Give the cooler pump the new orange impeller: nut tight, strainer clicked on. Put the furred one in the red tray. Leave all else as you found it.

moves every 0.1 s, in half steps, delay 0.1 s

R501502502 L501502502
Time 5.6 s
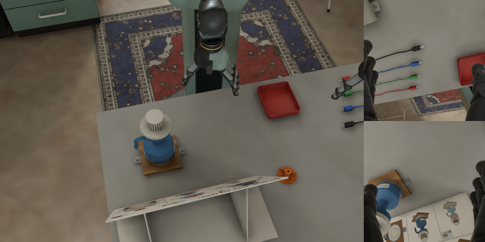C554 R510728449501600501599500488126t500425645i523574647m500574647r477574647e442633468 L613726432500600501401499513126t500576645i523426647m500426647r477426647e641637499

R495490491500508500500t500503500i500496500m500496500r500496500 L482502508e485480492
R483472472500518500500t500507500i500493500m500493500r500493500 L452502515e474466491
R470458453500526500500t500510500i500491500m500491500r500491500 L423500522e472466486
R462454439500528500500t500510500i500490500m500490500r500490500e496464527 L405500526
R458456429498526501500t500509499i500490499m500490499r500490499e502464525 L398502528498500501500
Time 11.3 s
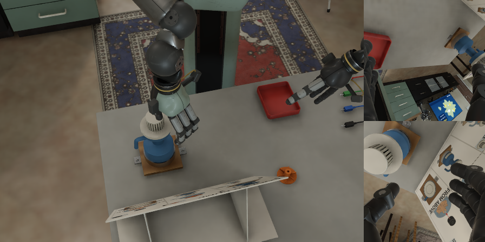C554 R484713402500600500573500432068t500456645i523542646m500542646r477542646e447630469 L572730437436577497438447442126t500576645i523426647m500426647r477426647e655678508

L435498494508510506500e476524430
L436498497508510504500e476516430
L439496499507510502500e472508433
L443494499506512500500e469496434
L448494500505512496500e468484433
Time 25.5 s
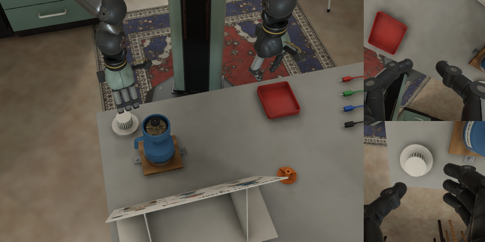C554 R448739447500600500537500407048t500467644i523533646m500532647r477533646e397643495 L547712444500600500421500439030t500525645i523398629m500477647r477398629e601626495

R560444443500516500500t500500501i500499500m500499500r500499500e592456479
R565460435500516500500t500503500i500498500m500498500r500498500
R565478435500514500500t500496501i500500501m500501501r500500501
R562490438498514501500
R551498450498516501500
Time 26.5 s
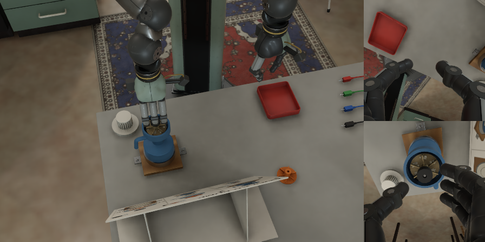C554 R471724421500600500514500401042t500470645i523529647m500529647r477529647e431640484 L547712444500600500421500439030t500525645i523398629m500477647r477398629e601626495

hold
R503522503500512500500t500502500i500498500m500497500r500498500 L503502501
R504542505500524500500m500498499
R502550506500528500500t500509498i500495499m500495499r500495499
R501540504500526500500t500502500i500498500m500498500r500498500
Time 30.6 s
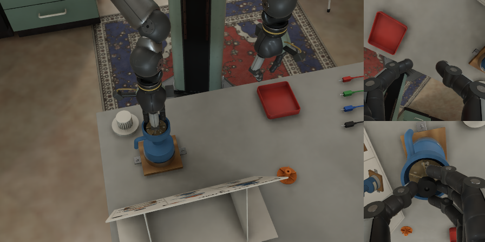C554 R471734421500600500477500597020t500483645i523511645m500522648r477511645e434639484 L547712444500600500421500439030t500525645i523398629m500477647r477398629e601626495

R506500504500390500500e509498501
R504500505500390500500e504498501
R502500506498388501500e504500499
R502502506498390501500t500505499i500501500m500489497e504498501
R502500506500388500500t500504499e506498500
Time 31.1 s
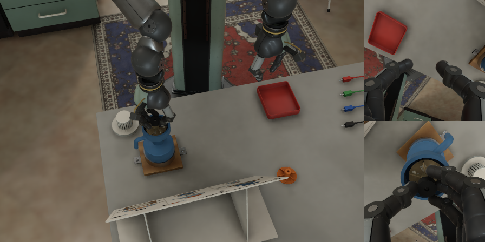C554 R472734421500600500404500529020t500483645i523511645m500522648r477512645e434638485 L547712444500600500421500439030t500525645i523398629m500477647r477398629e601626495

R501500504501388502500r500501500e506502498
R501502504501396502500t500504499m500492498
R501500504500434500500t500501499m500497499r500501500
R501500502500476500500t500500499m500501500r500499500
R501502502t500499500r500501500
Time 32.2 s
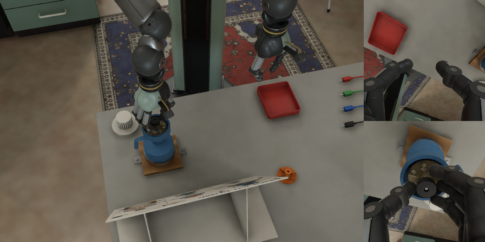C554 R472734422500600500419500442029t500479645i523516646m500525648r477516646e435637486 L547712444500600500421500439030t500525645i523398629m500477647r477398629e601626495

Rm500499499
Rm500498499r500502500
hold
hold
R501500502500544500500m500499500
R503502501499590498500
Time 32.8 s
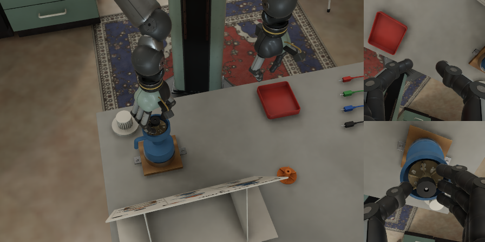C554 R472734422500600500419500442033t500474645i523524647m500525646r477524646e435637486 L547712444500600500421500439030t500525645i523398629m500477647r477398629e601626495

R503502501499608498500
R500502500500606500500
R501502502500606500500
R501502502500608500500
R499502503500606500500e506512494
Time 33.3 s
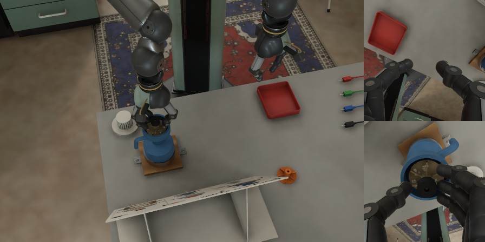C554 R472734421500600500405500531033t500474645i523524647m500525646r477524646e431643483 L547712444500600500421500439030t500525645i523398629m500477647r477398629e601626495

R498502501500606500500e510500499
R501500502500604500500e510500499
R501500502500606500500e510502497
R499502503500608500500e508500499
R499502503500608500500e506504498
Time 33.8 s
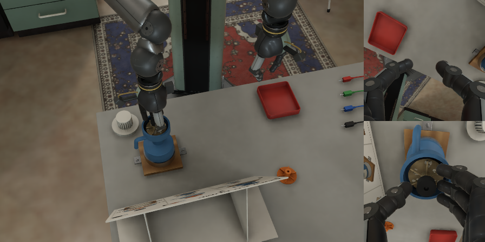C554 R472734421500600500474500597033t500474645i523524647m500525646r477524646e431645482 L547712444500600500421500439030t500525645i523398629m500477647r477398629e601626495

R499500504500608500500e506502498
R499500503500608500500e506498500
R499502504500606500500e506500500
R499502504500606500500e503502501
R499500504500606500500e504500501
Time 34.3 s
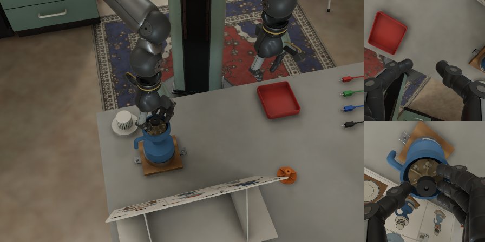C554 R471734421500600500568500574033t500474645i523524647m500525646r477524646e430645482 L547712444500600500421500439030t500525645i523398629m500477647r477398629e601626495

R499500504500608500500e504502499
R502502506500608500500e504502499
R502502506498608501500e504498501
R499502504498608501500e504500501
R501500504499608498500e504502499
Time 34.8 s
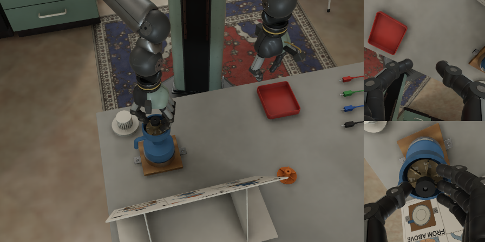C554 R471734421500600500599500483033t500474645i523524647m500525646r477524646e430645482 L547712444500600500421500439030t500525645i523398629m500477647r477398629e601626495

R504500505499606498500e506498500
R502500506500608500500t500502500i500498500m500499500r500499500e510502497
R502502506500608500500t500506500i500495500m500495500r500495500e508504498
R503502503499600498500e506502498
R503502503500564500500t500506500i500495500m500495500r500495500
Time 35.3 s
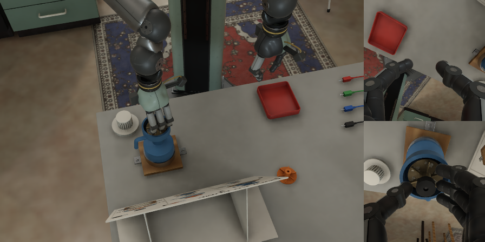C554 R471734422500600500539500408030t500476645i523522647m500523646r477523646e430645482 L547712444500600500421500439030t500525645i523398629m500477647r477398629e601626495

R501500504500522500500t500505500i500495500m500501500r500495500
Rt500501500r500495500
Rt500512495i500495498m500492498r500495498
Rt500522489i500491496m500485495r500491496
R501502502t500526486i500489495m500483494r500490495
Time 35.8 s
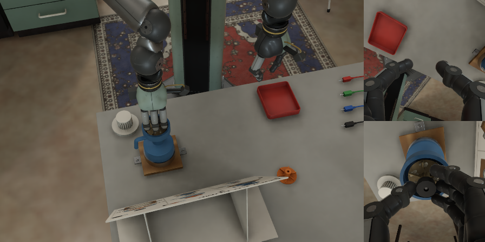C554 R471734422500600500511500401024t500481645i523515646m500523647r477515646e429645482 L547712444500600500421500439030t500525645i523398629m500477647r477398629e601626495

R500500500500476500500t500522489i500493497r500493497
R499500498500432500500t500521490i500496499m500482494
R499500496498400501500t500520491i500499500r500499500e520474508
R499498496498390501500t500519492r500500501
R501498496499386503500m500482495
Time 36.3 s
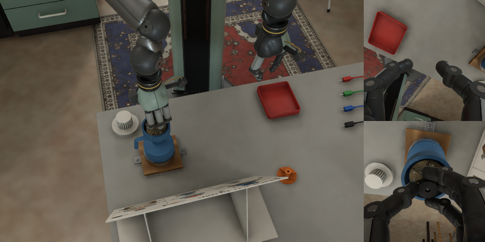C554 R471734422500600500551500414021t500484643i523506642m500523647r477506642e430642483 L547711444500600500421500439030t500525645i523398629m500477647r477398629e601626495

R503500495501386502500t500518492i500501501r500501501
R503498495500388500500t500516493i500502501m500483495r500501501e515496501
R505498496500388500500t500515494m500484496r500502501e510504497
R505500496500390500500t500513495i500503501m500485496r500503501e512502498
R506500498499388503500t500512495e514502498
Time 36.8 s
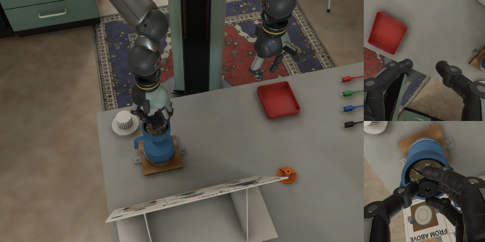C554 R470734422500600500600500501021t500484644i523507643m500523647r477507643e432639485 L547712444500600500421500439030t500525645i523398629m500477647r477398629e601626495

R508500498499386503500t500511496i500503501m500486496r500502501e511506496
R508500499500386500500r500502501e511504496
R508500499500388500500t500511496e512500498
R507500502499386503500i500500501m500485496r500499500e515498500
R507500502499386503500r500499500e512500498
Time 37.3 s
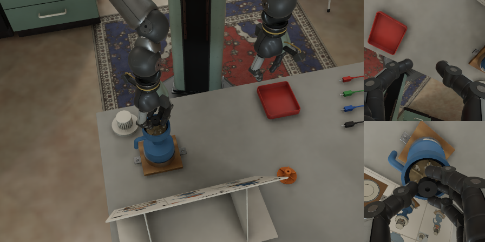C554 R471734421500600500551500586021t500484644i523510644m500523647r477510645e433639485 L547712444500600500421500439030t500525645i523398629m500477647r477398629e601626495

R508500504501388502500i500499500e512502498
R508500504500388500500t500511496m500486496r500501500e510502499
R506500504500390500500t500510496i500501500m500487496e511498501
R506500506500390500500t500509497m500489497r500502500e508500499
R504500507501390502500t500508497m500487496e506502498
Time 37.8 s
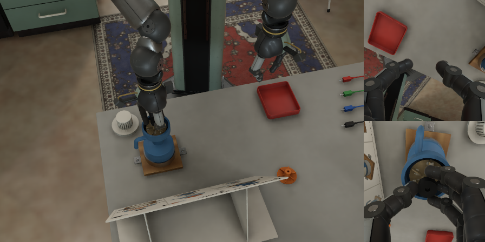C554 R471734420500600500450500587021t500484645i523510644m500523647r477510644e434638485 L547712444500600500421500439030t500525645i523398629m500477647r477398629e601626495

R504500505501390502500e504504499
R502500506500390500500t500509496e504502499
R502500506500388500500e504498501
R500500506500388500500e504498501
R499500504498390501500t500511496i500499500m500486496r500499500
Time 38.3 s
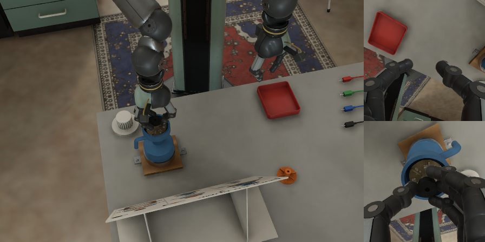C554 R472734421500600500400500501022t500483645i523511645m500523647r477512645e434638485 L547712444500600500421500439030t500525645i523398629m500477647r477398629e601626495

R499500504498390501500
R499500503499414503500t500506498m500493498
R499500503501458502500t500500499i500501500m500501500r500501500
Rt500499500
Ri500502500m500501500r500502500
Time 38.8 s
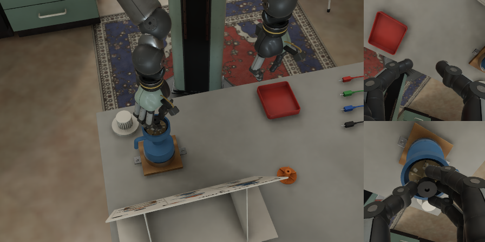C554 R472734422500600500430500429023t500482645i523510645m500523647r477511645e437634487 L547712444500600500421500439030t500525645i523398629m500477647r477398629e601626495

Rt500499500i500502500m500501500r500502500
Ri500502500m500502500r500502500
Rt500495500i500506501m500505500r500506501
Rt500492499i500510501r500509501
Ri500510501m500502499r500509501
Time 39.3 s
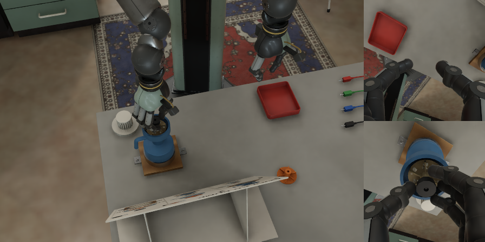C554 R472734422500600500430500429030t500478645i523515645m500527647r477516645e436634487 L547712444500600500421500439030t500525645i523398629m500477647r477398629e601626495

Rt500496500i500507501m500500499r500506501
Ri500504501m500498500r500504501
Rm500498500
Rt500501500m500497500
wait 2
R503500501499546498500
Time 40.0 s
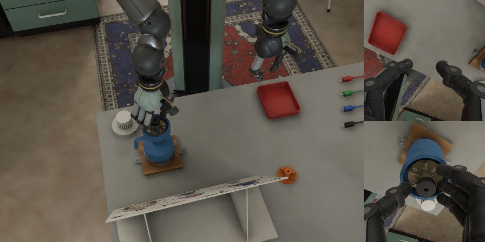C554 R472734422500600500430500429034t500474645i523524646m500525647r477524646e436634487 L547712444500600500421500439030t500525645i523398629m500477647r477398629e601626495

R503500501499590498500
R500502500500606500500
R501502502500608500500
R503504501500610500500
R501504502500610500500
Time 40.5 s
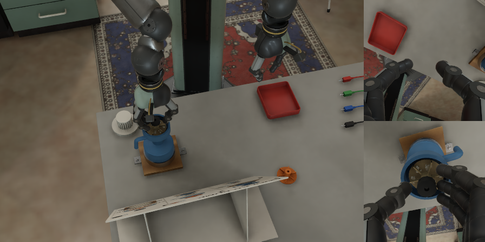C554 R472733421500600500400500505033t500474645i523524647m500525647r477524646e433639484 L547712444500600500421500439030t500525645i523398629m500477647r477398629e601626495

R501502502500608500500
R499500503500608500500e502516493
R498502501500610500500e506504498
R500500500500610500500
R501500502500608500500e506506498
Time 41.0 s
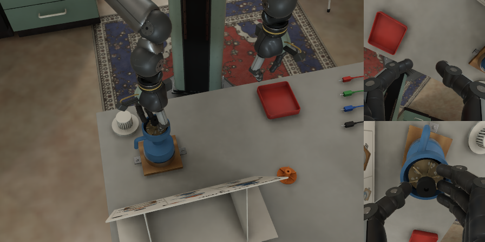C554 R472734421500600500453500588033t500474645i523524647m500525647r477524646e431644482 L547712444500600500421500439030t500525645i523398629m500477647r477398629e601626495

R499504503500610500500e507496502
R499502503498608501500e507496502
R499500504498608501500e504500501
R499500504500610500500e506504498
R499502504499608498500e502500499
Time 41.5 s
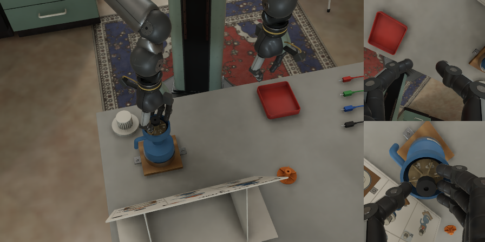C554 R471733421500600500560500580033t500474645i523524647m500525647r477524646e431645482 L547712444500600500421500439030t500525645i523398629m500477647r477398629e601626495

R499504504499608498500e504500499
R499502504500610500500e506500500
R500500506500610500500e506502498
R500500506500608500500e504502499
R502502506499608498500e506498500
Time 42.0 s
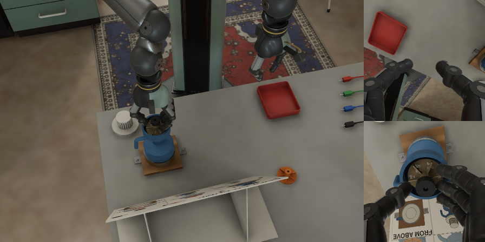C554 R471734421500600500600500501033t500474645i523524647m500525647r477524646e430645482 L547712444500600500421500439030t500525645i523398629m500477647r477398629e601626495

R502502506499610498500e508496499
R502500506500608500500e506502498
R502500506500610500500t500501500i500498500m500498500r500499500e508502498
R503502503500610500500t500505500i500495500m500495500r500495500e508500499
R503502503500602500500e510504497
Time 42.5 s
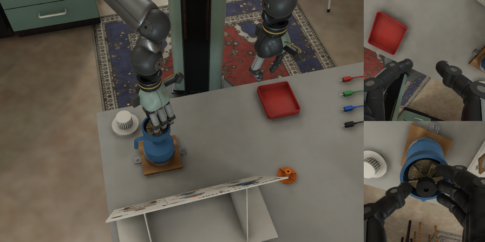C554 R471734422500600500553500415032t500474645i523523647m500524647r477524646e430645482 L547712444500600500421500439030t500525645i523398629m500477647r477398629e601626495

R503502503500564500500t500505500i500495500m500495500r500495500
R501502504t500505500i500495500m500499500r500495500
Rt500505500i500496500m500501500r500495500
R499502504500500500500t500502500i500499500m500498500r500499500
Rt500512495i500495498m500491497r500495498
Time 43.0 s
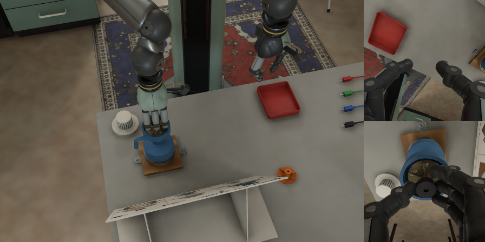C554 R471734422500600500517500401023t500481645i523516647m500522647r477516647e430645482 L547712444500600500421500439030t500525645i523398629m500477647r477398629e601626495

R501502502498492501500t500521490i500490496m500484495r500490496
R501500502498454501500t500522489i500489496m500484495r500490496
R498500501500414500500t500521490i500492497m500483494r500492497e516476510
R499500498500394500500t500519492i500496499r500496499
R501498496500390500500t500516493i500499500r500499500
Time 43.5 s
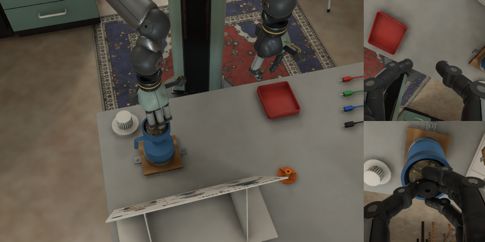C554 R471734422500600500556500417019t500485643i523505642m500522647r477506642e430643483 L547712444500600500421500439030t500525645i523398629m500477647r477398629e601626495

R503498495501390502500t500514494i500501501m500483495r500501501
R503498497499388503500t500512495i500502501m500486496r500503501e518488505
R503498497498388501500t500511495i500503501r500503501e510498499
R503500497500388500500t500509496i500503501m500487496r500503501e510502497
R506500498500388500500i500503501r500503501e512502498
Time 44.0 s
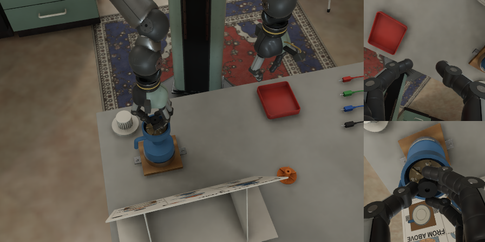C554 R470734422500600500600500505020t500484644i523507643m500522647r477507643e432639485 L547712444500600500421500439030t500525645i523398629m500477647r477398629e601626495

R506498498500390500500t500508497e515500500
R506498500501388502500t500509497e512502498
R506500500499388503500t500510496m500486496r500500501e511504496
R506500500498390501500e510504497
R507498502500390500500e510502499
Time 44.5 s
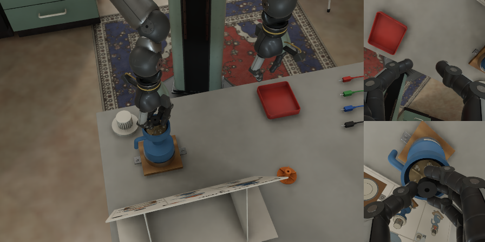C554 R471734421500600500548500588020t500484644i523509644m500522647r477510645e433639485 L547712444500600500421500439030t500525645i523398629m500477647r477398629e601626495

R507500502500388500500e512500498
R508500504501390502500e513498500
R506498504499392503500t500509497e510500499
R506500504500390500500m500487497e508502499
R506500504500392500500e508500499
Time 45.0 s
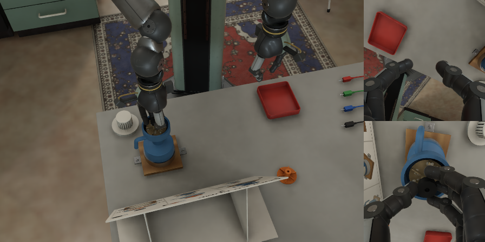C554 R472734421500600500450500586020t500484644i523509644m500522647r477509645e434639485 L547712443500600500421500439030t500525645i523398629m500477647r477398629e601626495

R504500505500390500500t500508497e508498499
R502500506501390502500t500507498i500501501m500488497r500501500e506500500
R502500506499390503500t500506498m500489497e504500501
R502500506498390501500t500506498i500501501r500502500e504498501
R500500506500390500500t500505498i500501500m500490497e504498501
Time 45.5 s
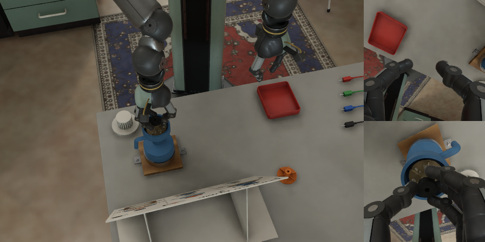C554 R472734421500600500400500502020t500484645i523510645m500522648r477510645e434638485 L547712444500600500421500439030t500525645i523398629m500477647r477398629e601626495

R499500504500390500500t500504498i500501500
R499500504501398502500t500503499m500493498
R501500504501438502500t500502499m500498499
R501500502500476500500t500501500m500501500
Rt500500499m500501500
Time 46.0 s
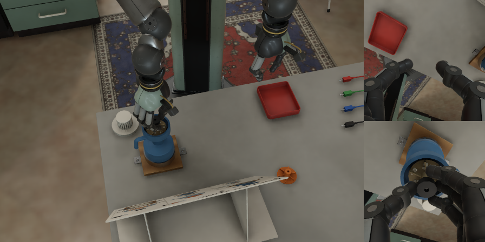C554 R472734422500600500429500430022t500482645i523511645m500522647r477511645e436635487 L547712444500600500421500439030t500525645i523398629m500477647r477398629e601626495

Rt500499500i500501500m500501500r500501500
Ri500502500m500501500r500502500
Rt500497500i500504500m500503500r500504500
Rt500493500i500510501m500506500r500509501
Rt500492500i500511501m500504499r500510501
Rt500495500m500501499r500508501
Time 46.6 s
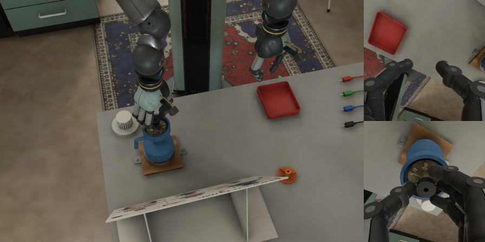C554 R472733422500600500429500429029t500479645i523515645m500526648r477516645e436635487 L547712444500600500421500439030t500525645i523398629m500477647r477398629e601626495

Ri500505501m500498499r500505501
hold
Rm500498500
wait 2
R503502503500546500500
R503502501500592500500
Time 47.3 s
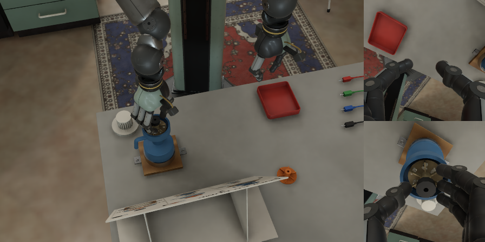C554 R472733422500600500429500430033t500474645i523524647m500525647r477524647e436635487 L547712444500600500421500439030t500525645i523398629m500477647r477398629e601626495

R502502499499608498500
R501502502499608498500
R499502503500608500500
R501502502500608500500
R501500502500610500500
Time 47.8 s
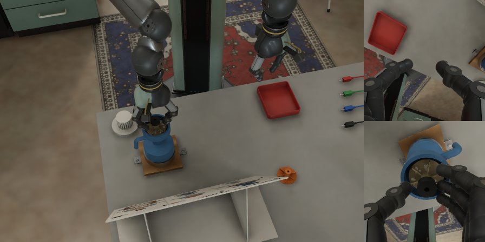C554 R472734421500600500401500516033t500474645i523524647m500525647r477524647e432641483 L547712444500600500421500439030t500525645i523398629m500477647r477398629e601626495

R501502502500610500500e504514492
R501502502500608500500e510504497
R501500502500608500500e510502499
R499500503500608500500e508502499
R499502503500608500500e508498499
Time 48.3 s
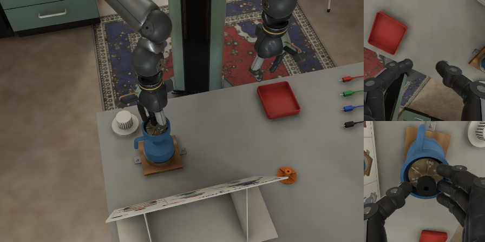C554 R472733421500600500463500593033t500474645i523524647m500525647r477524647e431645482 L547712444500600500421500439030t500525645i523398629m500477647r477398629e601626495

R499502503500610500500e504500501
R499500503500608500500e506504498
R499500504500610500500e504500501
R499502504500610500500e503496503
R499502504500610500500e502502499
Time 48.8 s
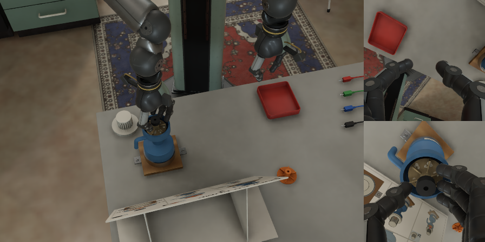C554 R471733421500600500560500580033t500474645i523524647m500525647r477524647e431645482 L547712444500600500421500439030t500525645i523398629m500477647r477398629e601626495

R499500504500608500500e504502499
R500502506500610500500e504498501
R500502506500610500500e504498501
R501500504498610501500e504500501
R502500506498608501500e504500501
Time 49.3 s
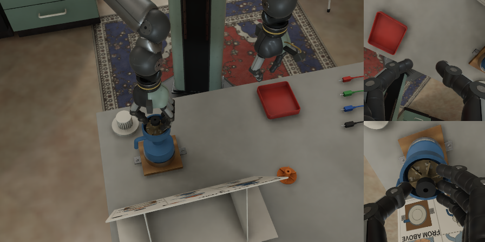C554 R471734421500600500599500490033t500474645i523524647m500525647r477524647e430644482 L547712444500600500421500439030t500525645i523398629m500477647r477398629e601626495

R502500506499608498500e504502499
R504500505499608498500t500502500i500498500m500498500r500498500e506502498
R504502505500610500500t500505500i500495500m500495500r500495500e510498499
R504502505500602500500i500495500m500495500
R501502504500566500500t500505500i500495500m500499500r500495500e505508496
